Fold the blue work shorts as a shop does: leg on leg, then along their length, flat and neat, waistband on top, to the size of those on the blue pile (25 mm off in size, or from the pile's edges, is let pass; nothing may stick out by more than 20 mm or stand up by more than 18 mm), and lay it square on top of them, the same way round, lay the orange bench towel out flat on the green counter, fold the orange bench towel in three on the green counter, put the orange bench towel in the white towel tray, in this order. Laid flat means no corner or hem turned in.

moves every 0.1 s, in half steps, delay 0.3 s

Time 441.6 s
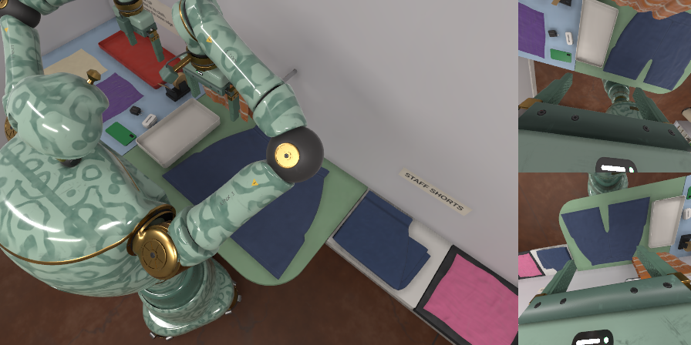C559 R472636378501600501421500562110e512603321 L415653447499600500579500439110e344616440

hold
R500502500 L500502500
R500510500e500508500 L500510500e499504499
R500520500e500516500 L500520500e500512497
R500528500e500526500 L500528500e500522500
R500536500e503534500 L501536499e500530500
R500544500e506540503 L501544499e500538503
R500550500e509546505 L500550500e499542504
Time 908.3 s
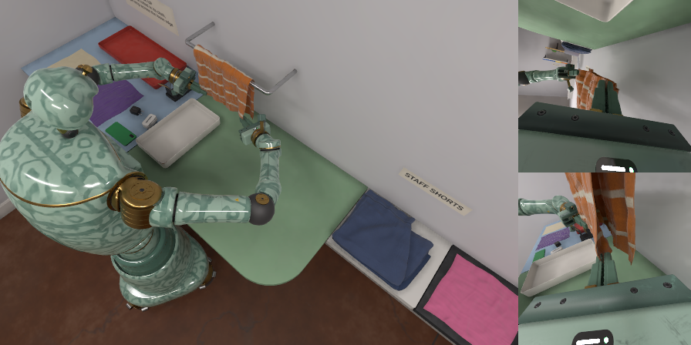C559 R480739456451524584586500551002e497703341 L442744493588528461540500592002e328712485

hold
hold
R500498500500500500534
hold
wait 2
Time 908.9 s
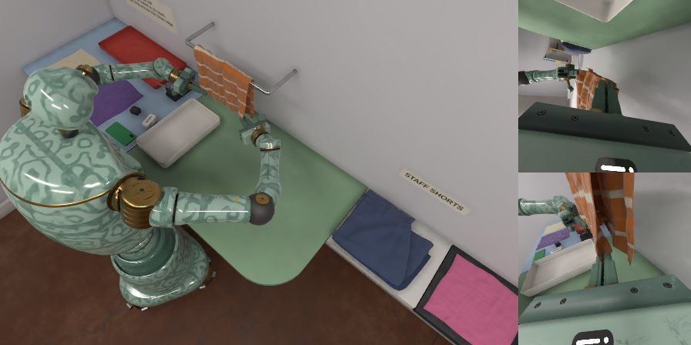C559 R480739456451524584586500551004e497703341 L442744493588528461540500592002e328712485

hold
hold
hold
hold
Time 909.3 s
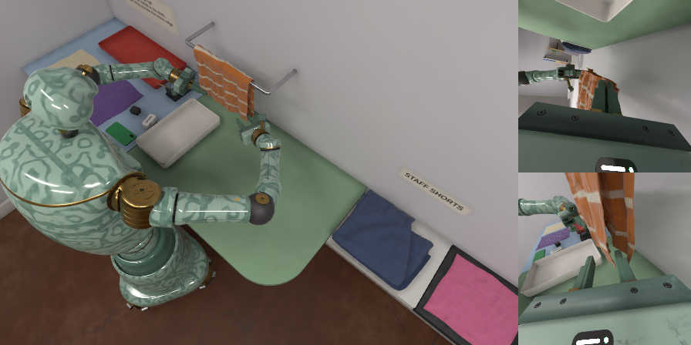C559 R480739456451524584586500551036e497703341 L442744493588528461540500592002e328712485

hold
hold
hold
hold
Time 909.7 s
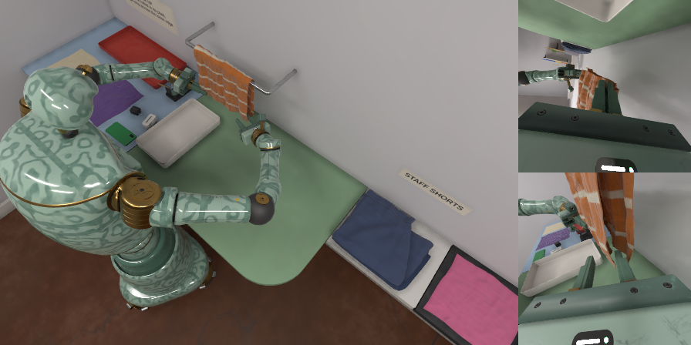C559 R480739456451524584586500551036e497703341 L442744493588528461540500592002e328712485

R500496500500500500497
R500494503500500500497
R499494504500500500497
R499494504
R500496503501500499497
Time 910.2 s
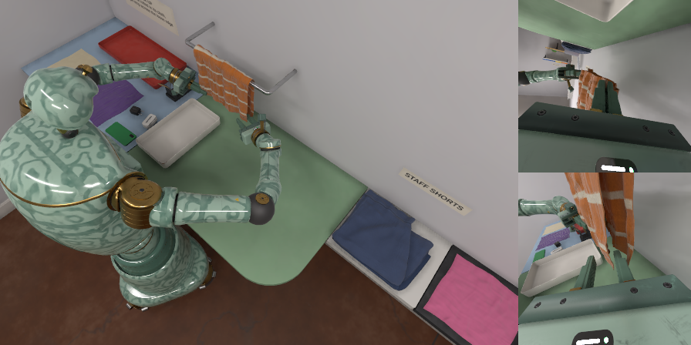C559 R480738456451524584586500551033e497703341 L442744493588528461540500592002e328712485

R500498500
R499500499500500500497
hold
R500498500500500500497
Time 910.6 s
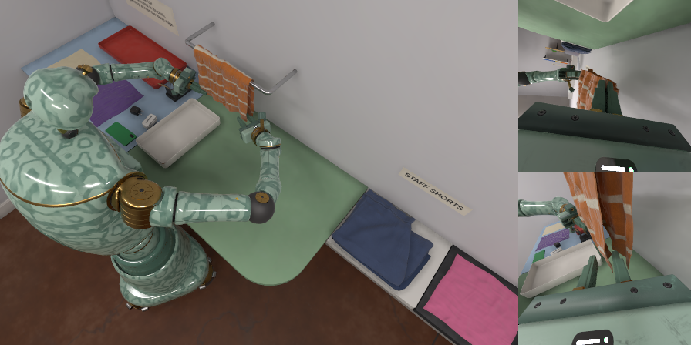C559 R480738457451524584586500551027e497702342 L442744493588528461540500592002e328712485

hold
R499498499500500500497
hold
R499500499500500500497
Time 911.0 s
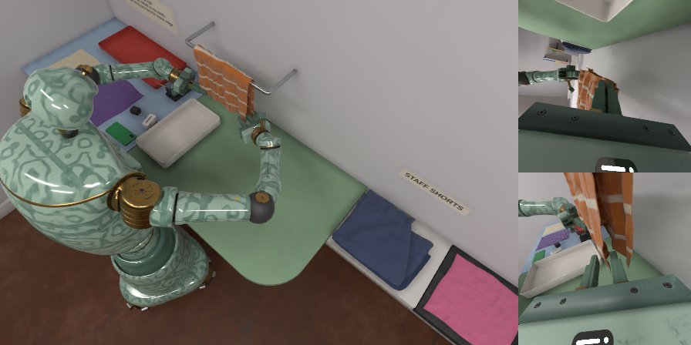C559 R480738457451524584586500551021e497702342 L442744493588528461540500592002e328712485

hold
R500498500500500500497
hold
R500498500500500500488
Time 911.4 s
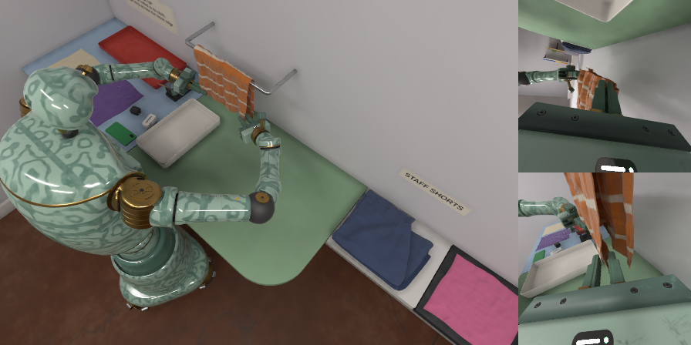C559 R480738457451524584586500551015e497702342 L442744493588528461540500592002e328712485

hold
hold
hold
hold
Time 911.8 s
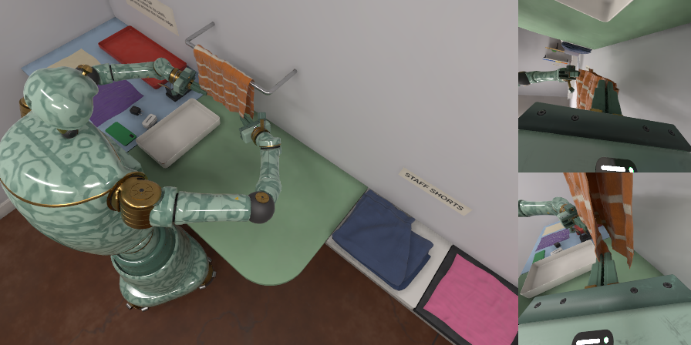C559 R480738457451524584586500551002e497702342 L442744493588528461540500592002e328712485

R499500499
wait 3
R495498493 L495496493
R491498486 L488492486499498499500
R485496478500502500500 L479488478
R479494473499502501500 L473482473499498499500e462488503
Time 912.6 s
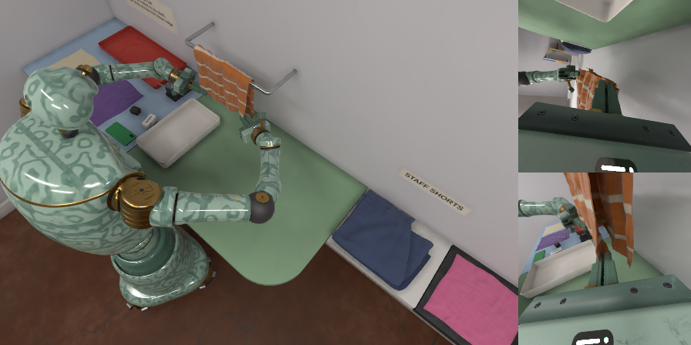C559 R480738457451524584586500551002e497702341 L442744492588528461540500592002e328712485

R474492469497502503500 L470478467499498499500e455482502
R471488466499504501500 L467474465499496499500
R471486463499504501500 L469472463496496499500
R473484464499504501500 L469470463
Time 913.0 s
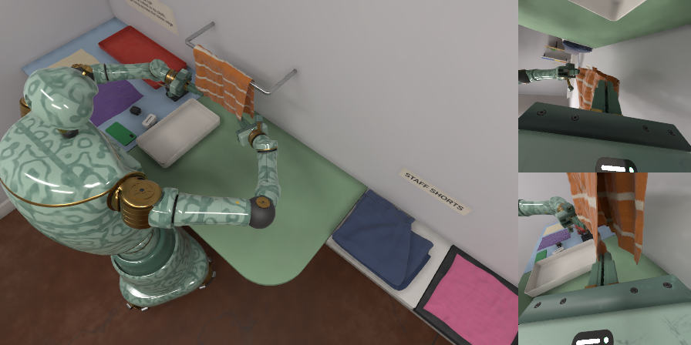C559 R476737452452525584587501549002e498701335 L437741488589527463538501592002e319709485

R473482467499502501500 L470468467496498499500
R473480467499502504500 L472466469496496499500
R473476467500502506500 L470464467496496499500
R473470467500502506500 L470462467496498499500
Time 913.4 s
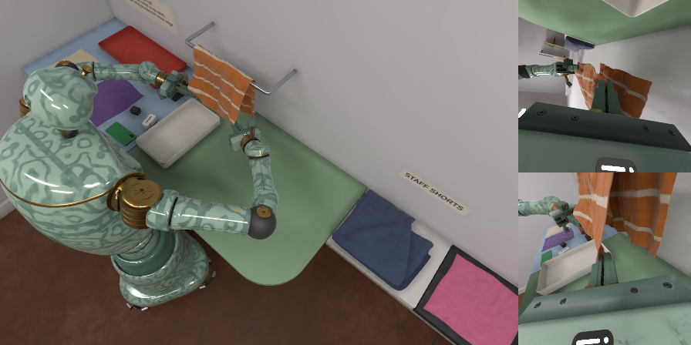C559 R470734444455525586589502546002e498698327 L430735480590526465536503593002e309705484

R473462467500504506500 L470460467494498497500
R473458467500504506500 L472460469494498497500
R474454469502502507500 L473456470494498497500
R477450471502502507500 L475454471493498499500
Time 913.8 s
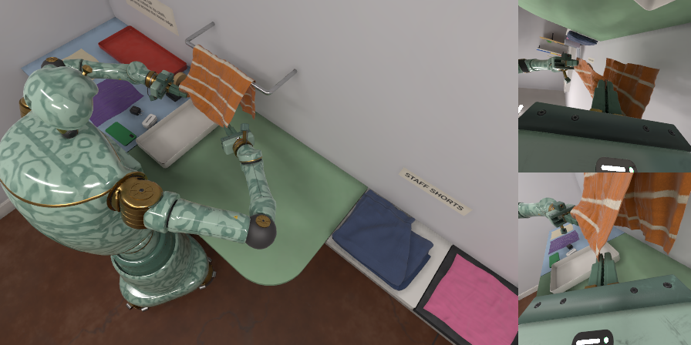C559 R465728437456524586589506544002e497695319 L424727474591524467533506594002e301700483

R479450476500502506500 L478454474493498499500
R480450477500502506500 L482454478494498497500
R484450482500504506500 L485452484494498497500
R488450486500504506500 L487450485493498499500
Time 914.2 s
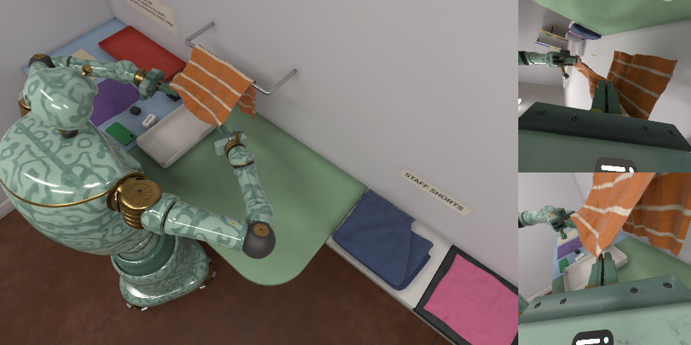C559 R459718431457521588590510542002e496689312 L418718468592521468531510595002e294695481

R491450489500502506500 L490450488494496500500
R492448490499502507500 L491448489494496500500
R492446490499504507500 L492446490494498500500
R494444492500504506500 L492444490494498497500
